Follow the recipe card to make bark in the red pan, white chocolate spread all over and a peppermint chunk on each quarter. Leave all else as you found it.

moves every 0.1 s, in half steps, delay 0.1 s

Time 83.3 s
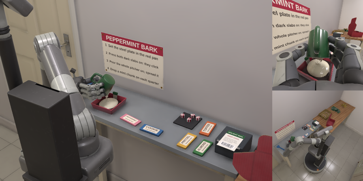C531 R451733657599493487487505401066t500456676i530540678m500546678r470541678e402657613

hold
hold
hold
hold
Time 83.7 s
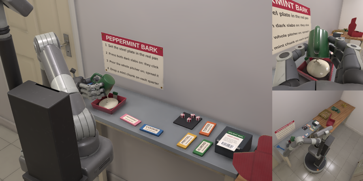C531 R451733657599493487487505401066t500456676i530540678m500546678r470541678e402657613

hold
hold
hold
hold
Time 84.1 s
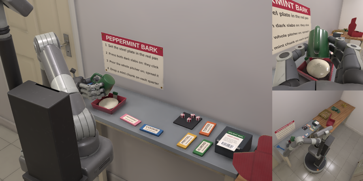C531 R451733657599493487487505401066t500456676i530540678m500546678r470541678e402657613

hold
hold
hold
hold
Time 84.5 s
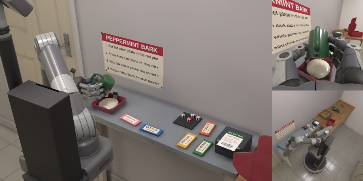C531 R451733657599493487487505401066t500456676i530540678m500546678r470541678e402657613

hold
hold
hold
hold
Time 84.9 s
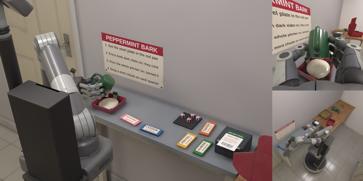C531 R451733657599493487487505401066t500456676i530540678m500546678r470541678e402657613

hold
hold
R502498499501502502500
R507496497504502516500i500490499r500487497
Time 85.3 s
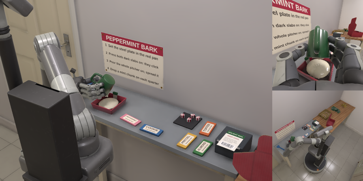C531 R451733657599493487487505401066t500456676i530540678m500546678r470541678e402657613

R516496496507500529500
R521496494507500536500i500489498m500483498r500487498
R519496495508500538500
R519496495508500538500
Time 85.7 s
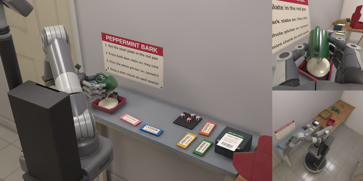C531 R454733656598516487486507401066t500456676i530540678m500546678r470541678e413648610

R521496494507500536500
R520498497508500538500
R520498497506500538500
R522496496506500538500
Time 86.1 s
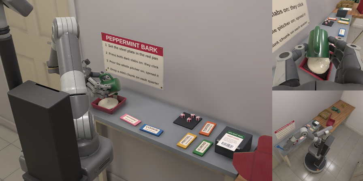C531 R458734655589543489484508402066t500456676i530540678m500546678r470541678e427636601

R522498496508500538500
R521500494507500536500
R521500494507500536500
R522498496508500538500
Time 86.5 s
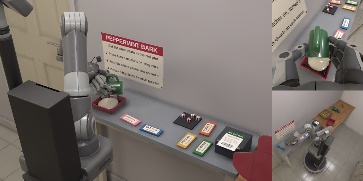C531 R463734654574567492481509402066t500456676i530540678m500546678r470541678e438627590

R524498495508500538500
R523498493506500538500
R522496496506500538500
R520494497508500538500
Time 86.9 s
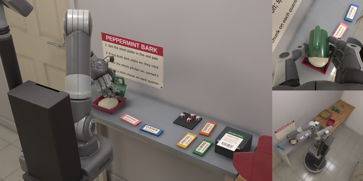C531 R467735653551586496479508403066t500456676i530540678m500546678r470541678e445621577

R519494495506500534500
R516494496505500524500
R508496499503500514500
R504498499502500510500e514498493
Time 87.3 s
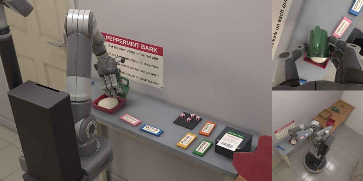C531 R470734653531595500477508403066t500456676i530540678m500546678r470541678e448618568

R504500499502500510500e525500493
R506498498502500510500e531502491
R504498499501500508500e535504491
R504498499501500508500e543506490
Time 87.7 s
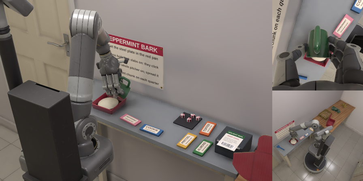C531 R471734653524597501476507403066t500456676i530540678m500546678r470541678e453618566

R506498498502500510500e551506487
R507498497502500512500e558510485
R506498498503500514500e566514482
R506496500504500516500e570518480
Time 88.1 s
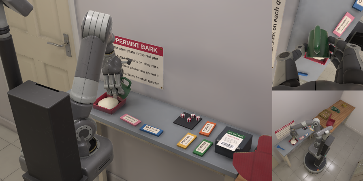C531 R472734652518598502476507403066t500456676i530540678m500546678r470541678e464620564

R506496500504500516500e570522480
R508498499504500516500e578530479
R507498497504500522500e599546474
R511496496504500528500e618564468
